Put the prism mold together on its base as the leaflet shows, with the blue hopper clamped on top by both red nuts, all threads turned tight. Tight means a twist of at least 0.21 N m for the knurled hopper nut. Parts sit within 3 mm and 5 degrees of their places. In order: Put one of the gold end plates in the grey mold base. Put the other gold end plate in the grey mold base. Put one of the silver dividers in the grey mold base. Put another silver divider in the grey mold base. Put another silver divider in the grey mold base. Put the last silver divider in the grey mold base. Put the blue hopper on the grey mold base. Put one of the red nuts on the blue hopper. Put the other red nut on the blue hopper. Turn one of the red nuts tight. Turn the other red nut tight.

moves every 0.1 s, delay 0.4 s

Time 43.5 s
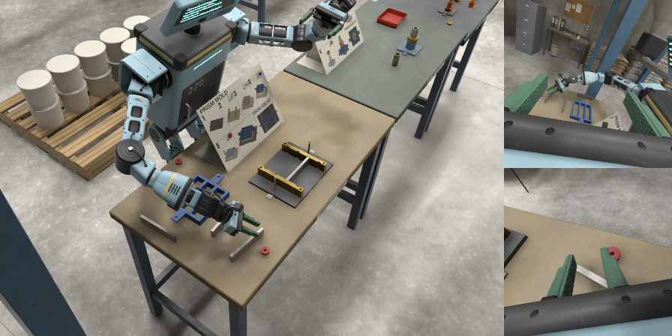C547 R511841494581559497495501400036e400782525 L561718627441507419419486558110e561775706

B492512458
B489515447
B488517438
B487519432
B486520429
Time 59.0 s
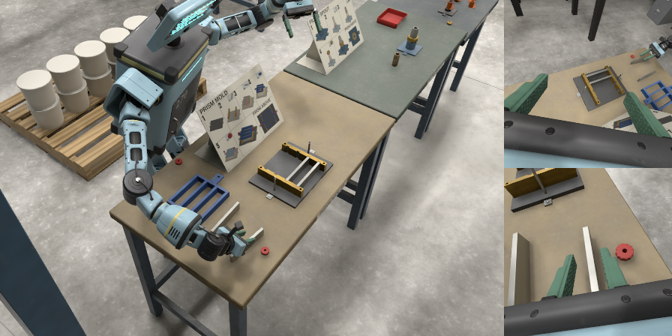C547 R502848490554559560574501433036e411789496 L557740655527557422405501467110e515768739

hold
R500500500499501500464
hold
R500500500500500500500
hold
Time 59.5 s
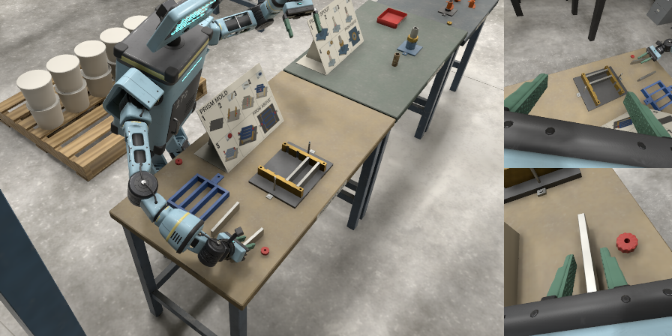C547 R502854490554559560574500433036e414792498 L557740655527557422405501467110e515768739

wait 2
R500497500
R500484500
R501467502
R504455509
R508455520501499500500
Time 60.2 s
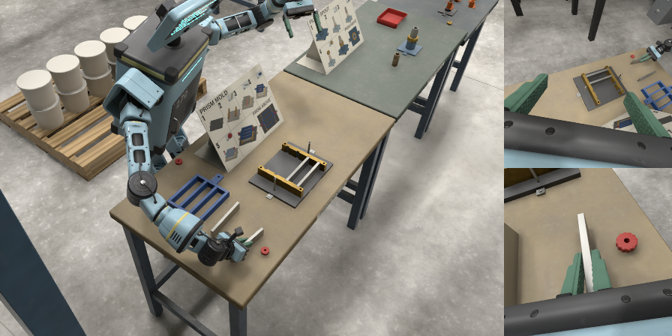C547 R502854490554559560574500433012e413792498 L557740655527557422405501467110e515768739

R514465534
R519478545501498499500
R521487550e505495499
R522490550500498500500
R522492550500498500500
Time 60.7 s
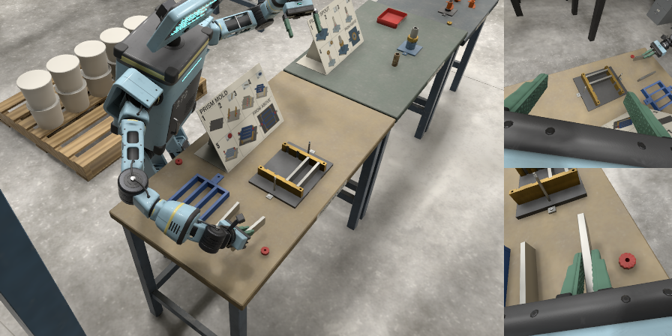C547 R504838494554560559574500433012e407784495 L557740655527557422405501468110e515768739

R522494551501498500500
R522494551501498500500
R522493551500498499500
R522493551500498499500e526499505
R521493551e529497506
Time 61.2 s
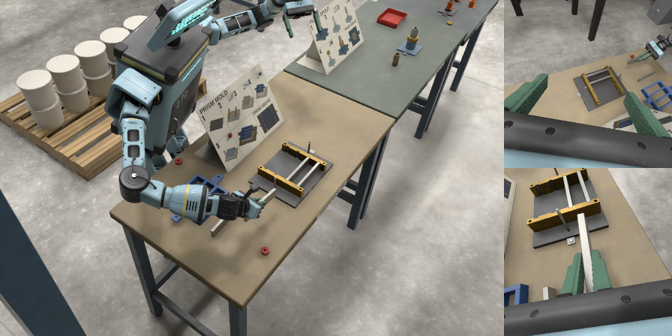C547 R514831518552560561576500435012e410782495 L557740655527557422405501467110e515768739

R521493550500499500500e530498509
R521493550500498500500e533498511
R522493550501498499500e535498514
R521497550501498500500e535499516
R522502549e536501520
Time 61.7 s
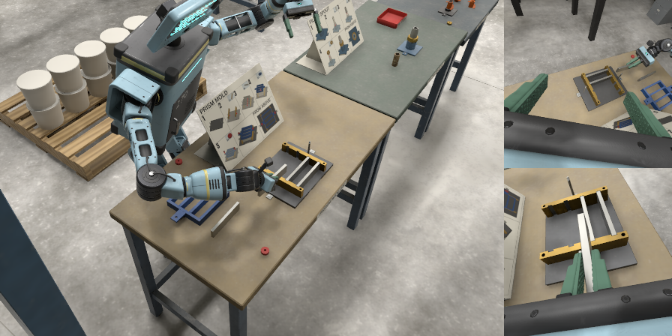C547 R527828549550559563578500438012e424783498 L557740655527557422405501467110e515768739

R519514545500499500500e533506522
R513523532500499499500e523512518
R507527517e513515513
R502520505e505511507
hold
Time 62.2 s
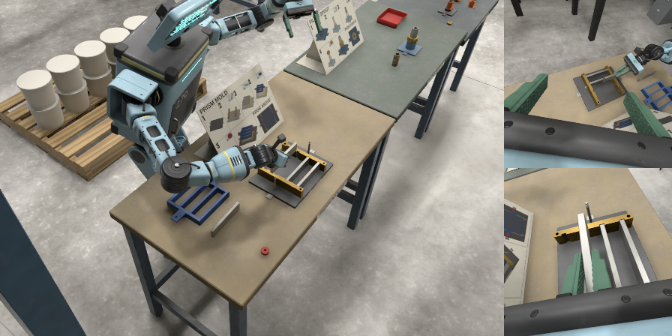C547 R537826574548559565580500440012e443782506 L557740655527557422405501467110e515768739

hold
hold
hold
hold
R499501499498499502500
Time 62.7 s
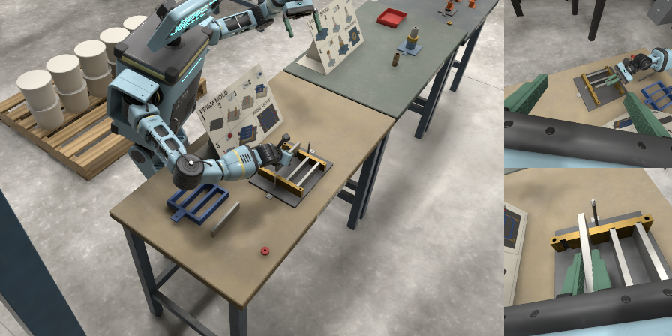C547 R542836587548559565581500441012e450787513 L557740655527557422405501467110e515768739

R499504499496499503500
R500507499
R500508499
R500505500500501500500
R501501502
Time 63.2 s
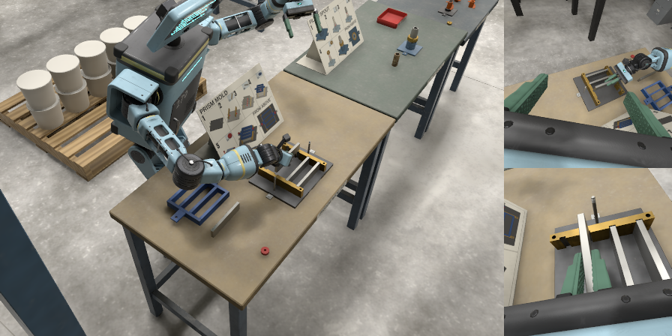C547 R542838586546562564581500442012e450787513 L557740655527557422405501467110e515768739

R500503502502500498500
R499506500504500497500
R499505499504500498500
R500500499
hold
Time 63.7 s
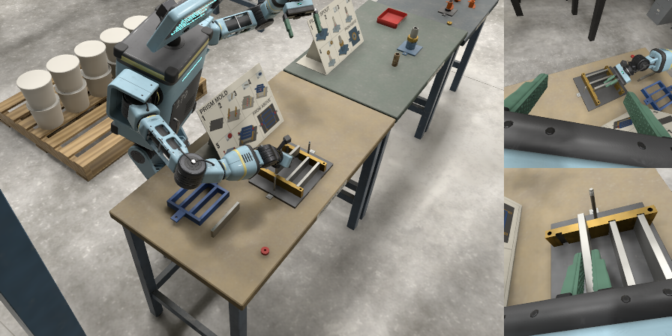C547 R543841587546563563581500441012e452787514 L557740655527557422405501467110e515768739

hold
R499507499
R499516499
R499518499
R500513499
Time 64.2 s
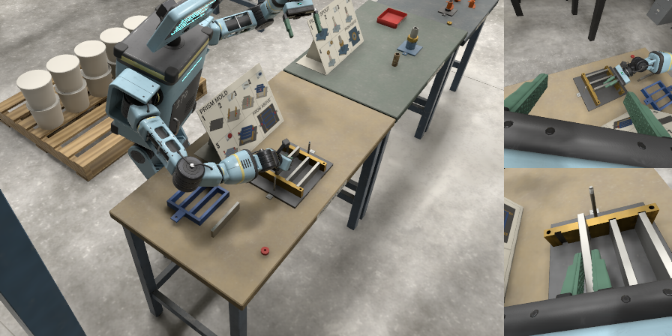C547 R542843587547559565581500441012e450791514 L557740655527557422405501467110e515768739

R500507500
hold
hold
hold
R500502500500500500524
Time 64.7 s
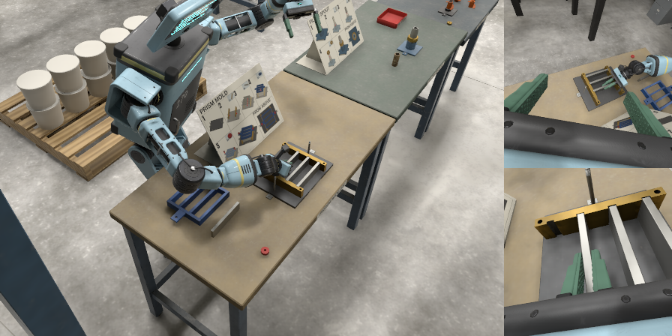C547 R542850586547559566581500441012e450796516 L557740655527557422405501467110e515768739

hold
hold
hold
hold
hold
R500494500
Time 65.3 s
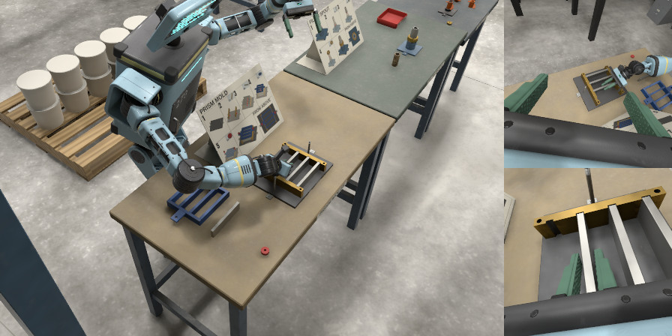C547 R542851586548559565581500441027e450796516 L557740655527557422405501467110e515768739

R500484500
R495473495
R487466488
R479469477500499500500
R470480468
R465491463500499500500e460491475
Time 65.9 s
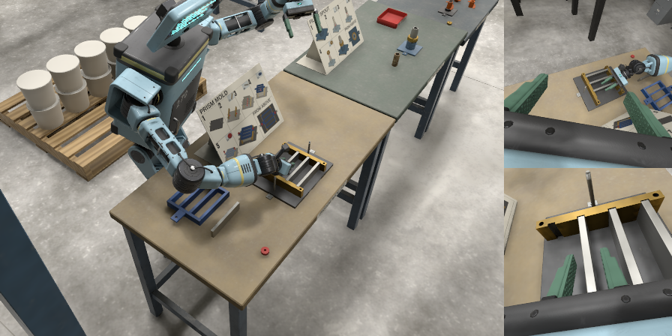C547 R542848586548559565581500441036e450794515 L557740655527557422405501467110e515768739

R463496461
R464498461
R464499461500499500500
R463500461501498500500
R463499461
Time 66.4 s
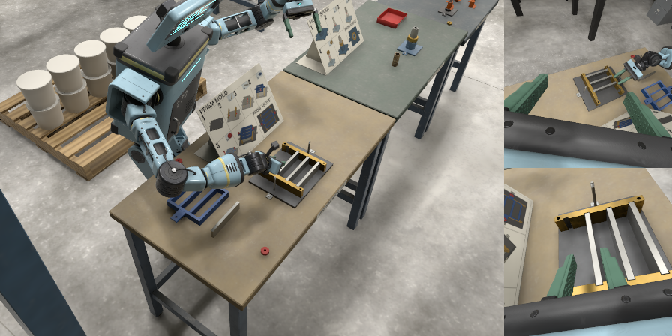C547 R530835572547559565581500442036e435786503 L557740655527557422405501468110e515768739

R463499461
R464499462500499500500
R464500462
R464500461500499501500
R464502461
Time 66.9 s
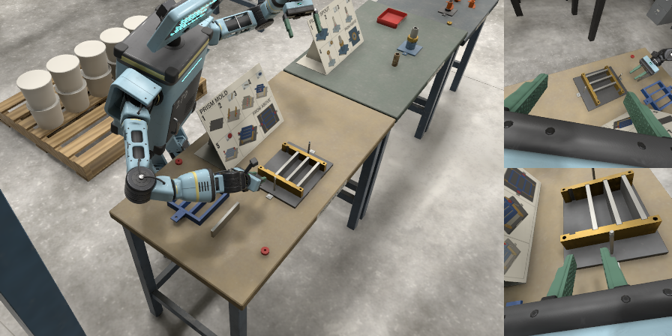C547 R510834550546558567582500443036e411784495 L557740655527557422405501468110e515768739

R464507461500499500500
R471512468
R482516480
R492514490
R497507497
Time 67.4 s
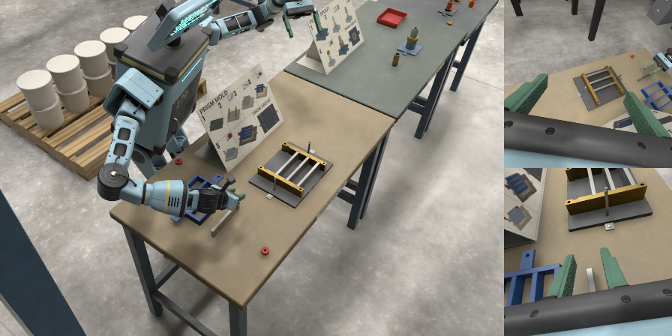C547 R490834529545559567583500444036e391778494 L557740655527557422405501467110e515768739

hold
hold
hold
R500517500
R500532501499500500500e510509500
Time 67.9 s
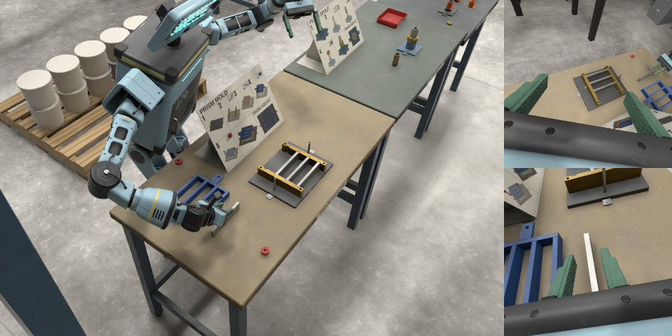C547 R481840518545558568583500444036e386777494 L557740655527557422405501467110e515768739

R499532501
R500522499
R499514500
hold
hold
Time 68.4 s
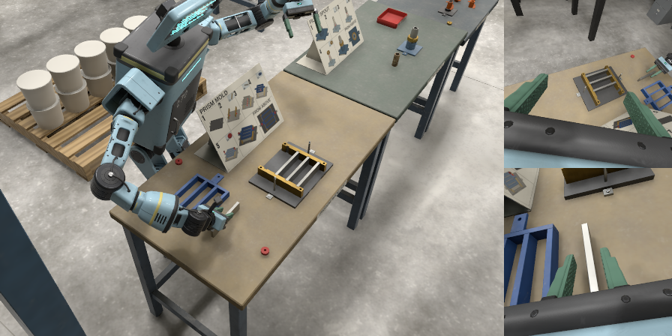C547 R481849519545559567583500445036e389779494 L557740655527557422405501467110e515768739

hold
R500500500500500500464
hold
hold
hold
hold
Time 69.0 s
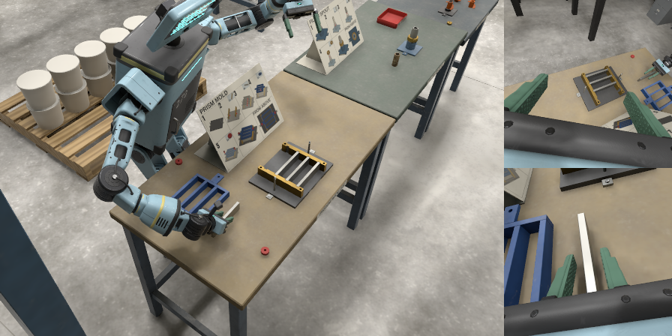C547 R481854519545559567583500445036e390781495 L557740655527557422405501467110e515768739

hold
R500494500
R500483500
R503468503
R505454508
R512456519
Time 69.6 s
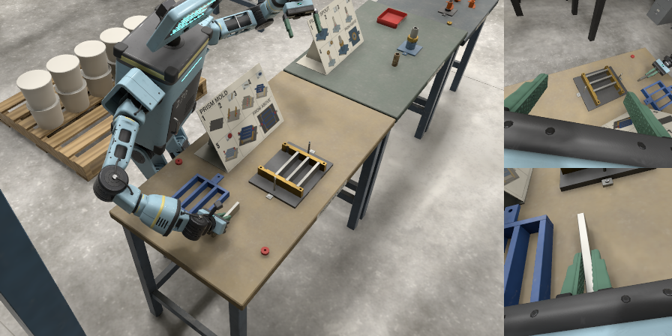C547 R481854519545559567583500445012e390781495 L557740655527557422405501467110e515768739

R522469532501500500500
R529483542
R532490545501501500500
R532494545e530509499
R531496546e534508500
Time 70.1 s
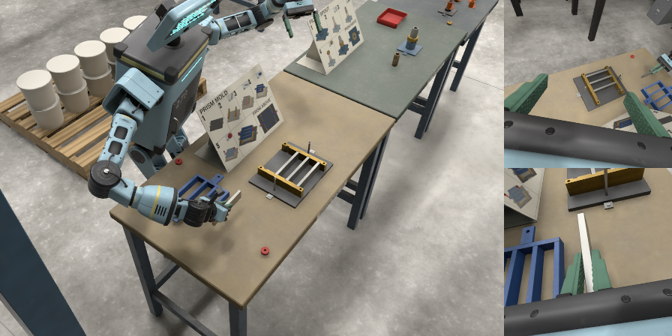C547 R484837523545560566583500444012e387776494 L557740655527557422405501468110e515768739

R531496545500501499500e536508502
R531496545e539508504
R531496545e542507506
R531496546e544505509
R531496546500501500500e546503512
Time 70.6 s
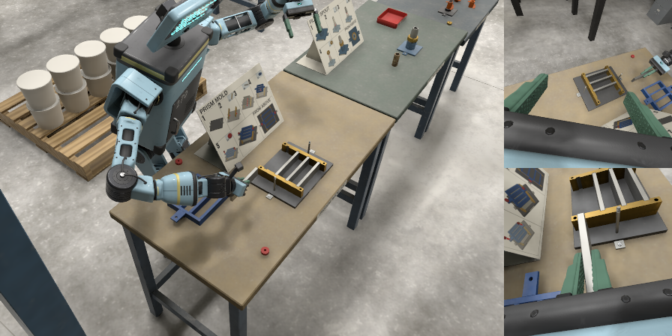C547 R500832547545559567583501444012e402780494 L557740655527557422405501467110e515768739

R531497545e546501515
R531501544e546502519
R532503544500501499500e545504523
R526509537e537507522
R516515523e523509516
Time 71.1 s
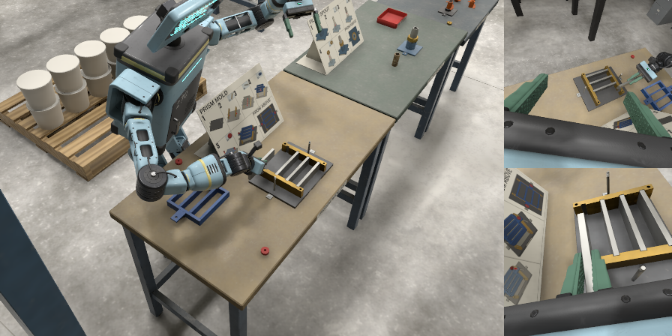C547 R517831573546560566582500443012e425784498 L557740655527557422405501467110e515768739

R508513510e511507509
R502507502e503504504
Re500501501
hold
hold
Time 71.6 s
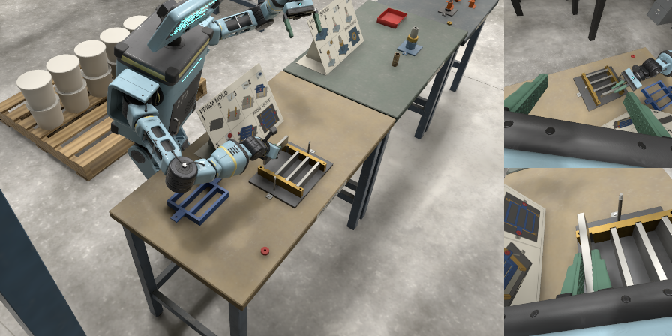C547 R531835594547559565581500442012e446786509 L558740655527557422405501467110e515768739

hold
R501501498499501501500
R501504497497501502500
R501506499
R500507500499500501500
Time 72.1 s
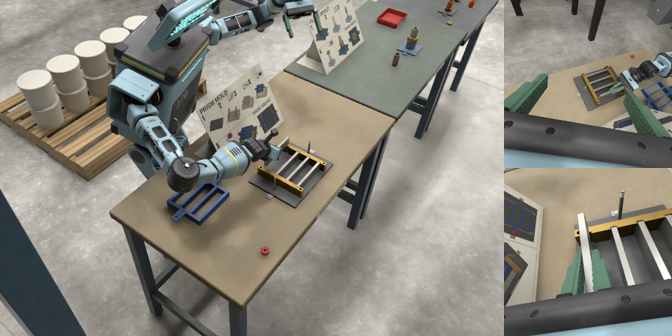C547 R531837595547559565581500442012e447788510 L557740655527557422405501467110e515768739

R500506501
R501503501
R501503501503500498500
R499505500504500496500
R499504499503501497500
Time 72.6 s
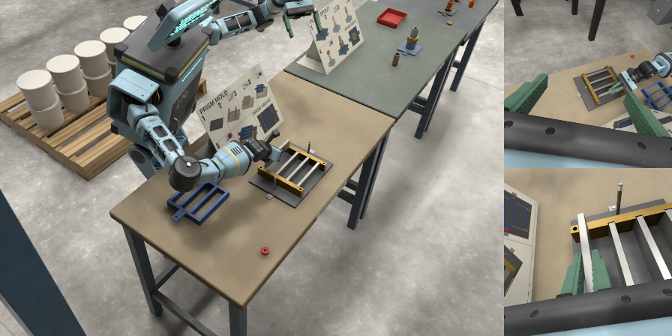C547 R532840594546563563581500441012e448788511 L557740655527557422405501467110e515768739

R500500499
hold
R500499499500500500500
hold
hold
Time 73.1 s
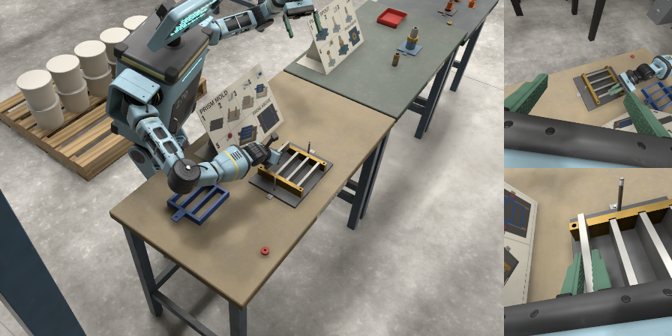C547 R532843594548559565581500441012e446791511 L557740655527557422405501467110e515768739

R500507500
R500515499
R500518499
R500514499
R500507499
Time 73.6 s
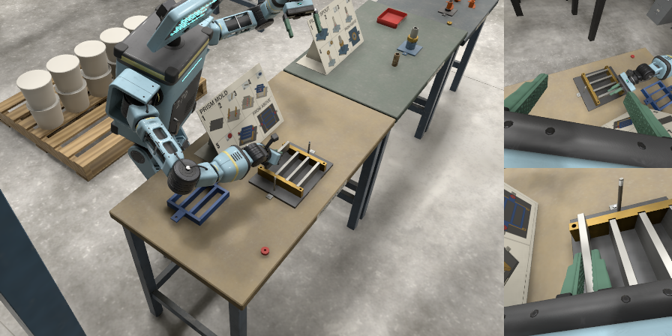C547 R532843594548559566581500441012e446791511 L557740655527557422405501467110e515768739

hold
hold
hold
R500502499500500500536
hold
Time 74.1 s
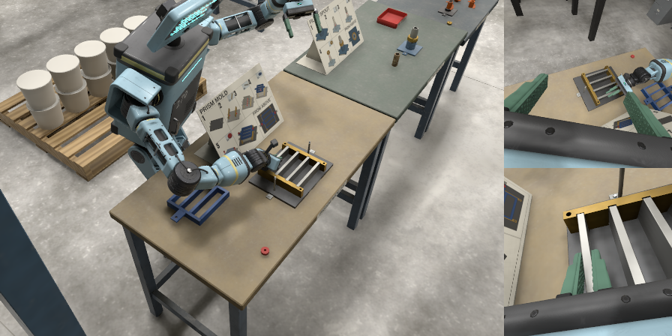C547 R532850594548558566581500441012e446796513 L557740655527557422405501467110e515768739

hold
R500500501
hold
hold
R500495500
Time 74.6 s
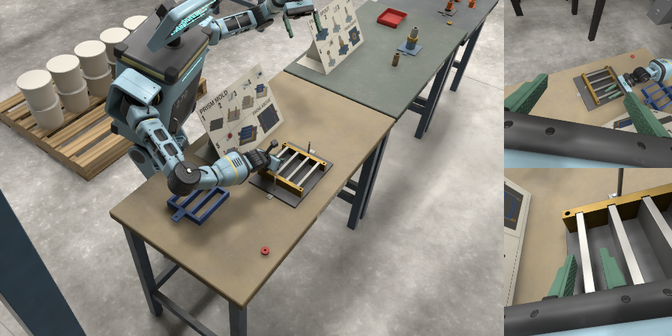C547 R532851594548558566581500441042e446796513 L557740655527557422405501467110e515768739

R500484500e502487495
R494473496
R484466491
R472469484
R461481477
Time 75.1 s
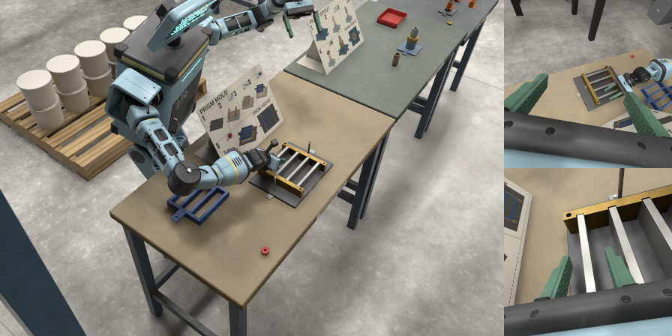C547 R532850594548558566581500441048e446796513 L557740655527557422405501467110e515768739

R455493473
R453498473
R453499473
R453500473
R453501473500499500500
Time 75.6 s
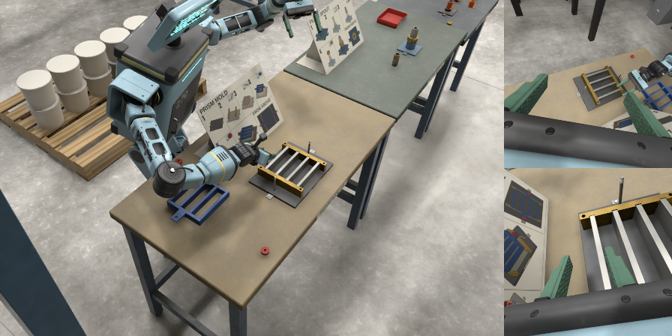C547 R518835585548559565581500441048e436786503 L557740655527557422405501468110e515768739

R453501472
R453501472
R453500472501499500500
R453500472
R453501472500499500500
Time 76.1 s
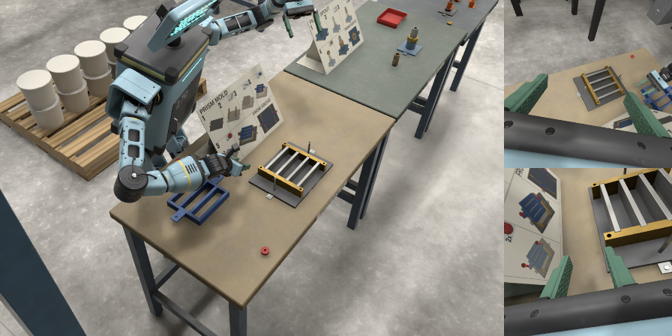C547 R493835570548558565581500441048e407781494 L557740655527557422405501468110e515768739

R454504472
R455508473
R463513478
R476517486
R489514492
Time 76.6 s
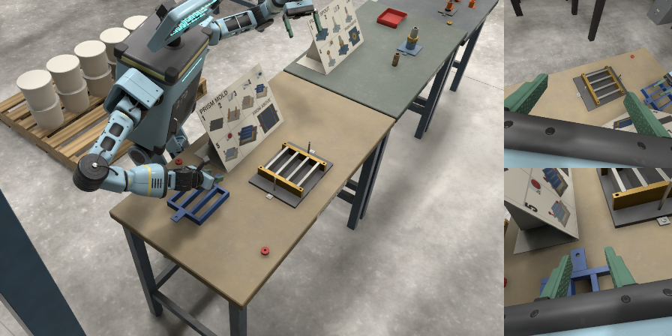C547 R467835554548558566581500442048e377770496 L557740655527557422405501468110e515768739

R496507497500499501500
hold
hold
hold
R500504500500500500538
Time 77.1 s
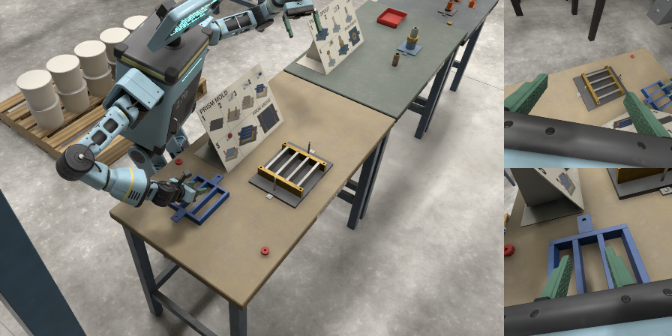C547 R453842545547558566581500442048e366763500 L557740655527557422405501467110e515768739

R500507500
R500508500499500500500
R500509500
R500515500
R500521500
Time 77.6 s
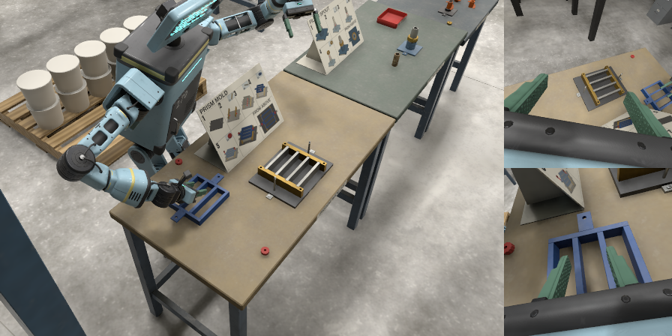C547 R453843545547558567582501442059e366763500 L557740655527557422405501467110e515768739

R500523500
R500521499
R500513499
hold
hold
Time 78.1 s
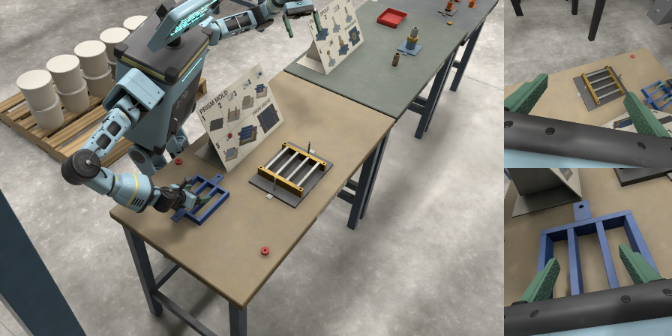C547 R453851545547559566582500443086e370766498 L557740655527557422405501467110e515768739

hold
R500500500500500500466
hold
hold
hold
hold
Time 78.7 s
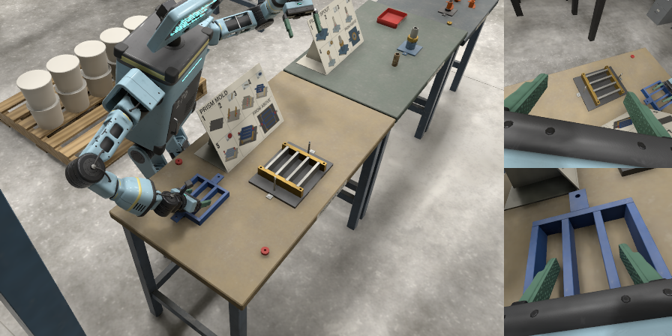C547 R453856545547559566582500442086e372769497 L557740655527557422405501467110e515768739

hold
R500494500
R500484500
R501468501
R501451502e477481510
R507446504e478484510
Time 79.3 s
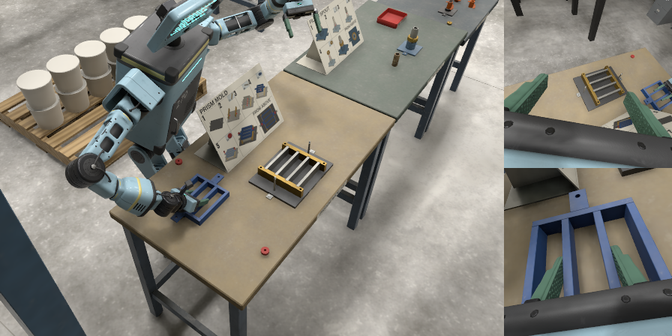C547 R453856545547559566582500442064e373769497 L557740655527557422405501467110e515768739

R516449507
R528459512
R539470515
R546483518
R549492519
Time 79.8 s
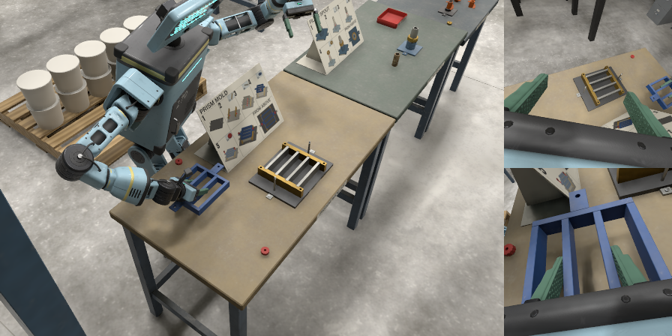C547 R454838545546560566582500442064e364762500 L557740655527557422405501468110e515768739

R550497519
R550499518e552521492
R550500519
R551500519
R550501519
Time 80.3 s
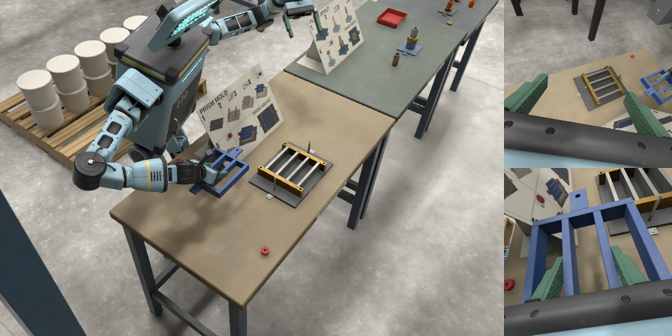C547 R475825554546560566582500443064e379770495 L557740655527557422405501467110e515768739

R550500518
R550500518501501499500
R550500518e550507514
R550500518500501499500
R550500518
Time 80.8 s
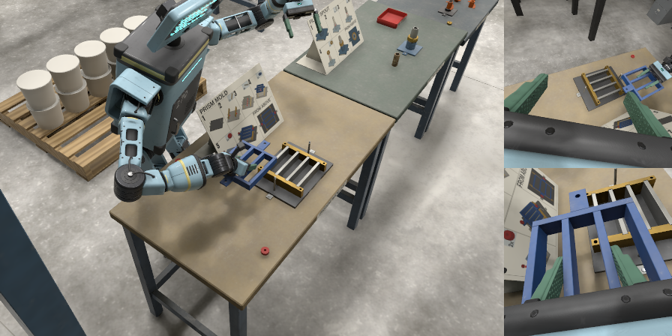C547 R503827565546560566582500443064e409780494 L557740655527557422405501467110e515768739

R549503518
R548508517
R540512513
R525515508
R511512503
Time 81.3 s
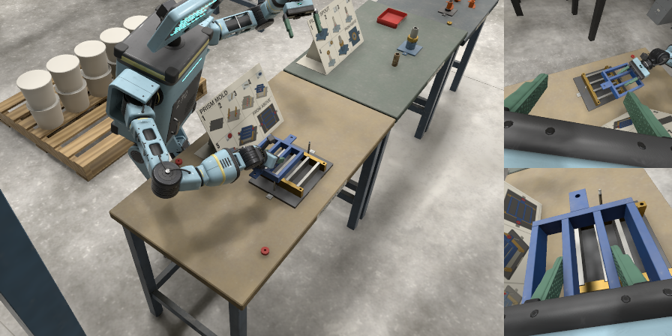C547 R530828576547560565581500442064e436785503 L557740655527557422405501467110e515768739

R503504500
hold
hold
hold
R500503499
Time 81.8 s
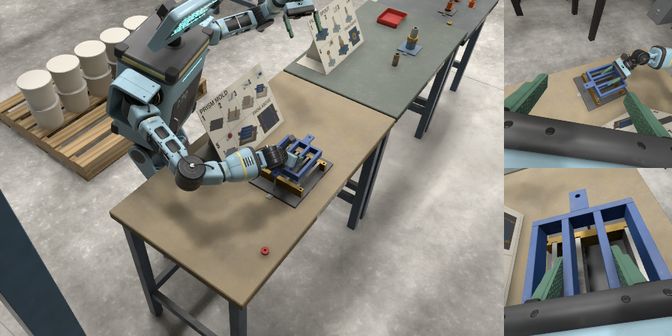C547 R547836583547559565581500442064e451791515 L558740655527557422405501467110e515768739

R500507498500501499500
R500508499
R500506499
R499509500
R499511499
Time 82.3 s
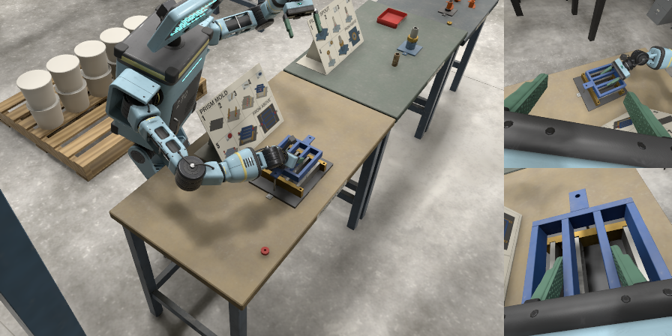C547 R548837583547559565581500442064e451792515 L557740655527557422405501467110e515768739

R499506499
hold
hold
hold
R500502500500500500516
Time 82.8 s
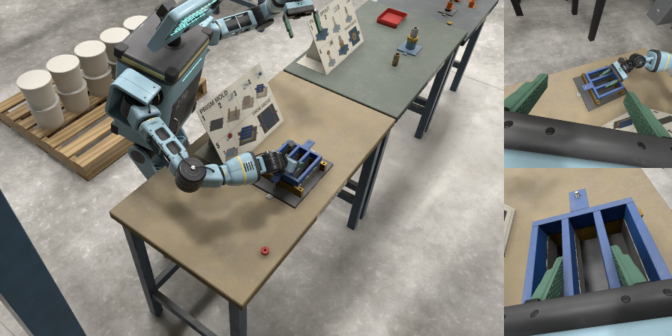C547 R548843583548559565581499441064e451795517 L557740655527557422405501467110e515768739

hold
hold
hold
R499492500
R499478500
R497469491498501501500
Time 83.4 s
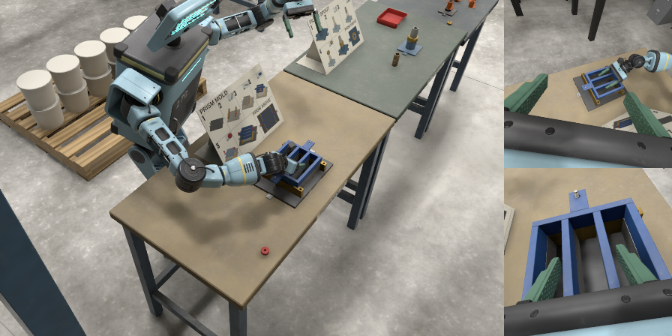C547 R548843583548559565581500441080e451796517 L557740655527557422405501467110e515768739

R492471474494504504500e493468482
R487481458491505507500
R484493449490506509500
R483503445489507511500
R483506444489507511500
